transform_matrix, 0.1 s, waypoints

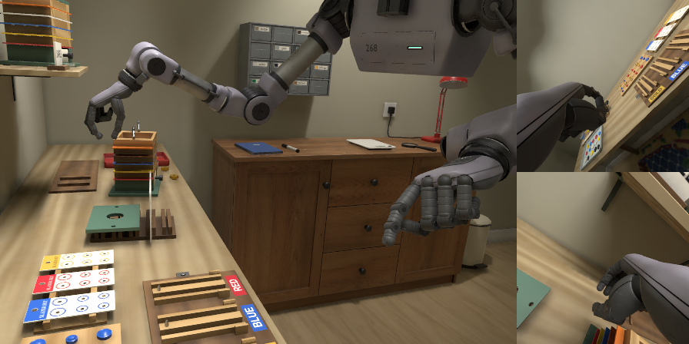R 627 -442 201, 0 0 -100, 92 -38 0, 21, tips 15 29 124, 22 65 125, 5 65 125, -11 40 65, -27 38 59. L 472 388 185, 43 30 -85, -90 26 -36, 0, tips 32 -78 94, 26 -110 121, 5 -40 64, -11 -38 59, -27 -36 54. Base. Camera 926 629 396, -58 -78 -26, -81 58 5
right matrix: 0.381 0.925 -0.002 0.627 0.925 -0.381 0.000 -0.442 0.000 -0.002 -1.000 0.201; gripper: 0.021; thumb: 0.015 0.029 0.124; index: 0.022 0.065 0.125; middle: 0.005 0.065 0.125; ring: -0.011 0.040 0.065; little: -0.027 0.038 0.059
left matrix: -0.112 -0.898 0.426 0.472 -0.921 0.255 0.296 0.388 -0.374 -0.359 -0.855 0.185; gripper: 0.000; thumb: 0.032 -0.078 0.094; index: 0.026 -0.110 0.121; middle: 0.005 -0.040 0.064; ring: -0.011 -0.038 0.059; little: -0.027 -0.036 0.054
base: 0.000 0.000 0.000

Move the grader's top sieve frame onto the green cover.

right matrix: 0.355 0.935 -0.007 0.595 0.935 -0.355 0.006 -0.508 0.003 -0.009 -1.000 0.215; gripper: 0.024; thumb: 0.015 0.027 0.124; index: 0.022 0.067 0.125; middle: 0.005 0.067 0.125; ring: -0.011 0.040 0.066
left matrix: -0.111 -0.898 0.426 0.472 -0.920 0.255 0.298 0.387 -0.376 -0.359 -0.854 0.186; index: 0.027 -0.110 0.121; middle: 0.005 -0.040 0.065
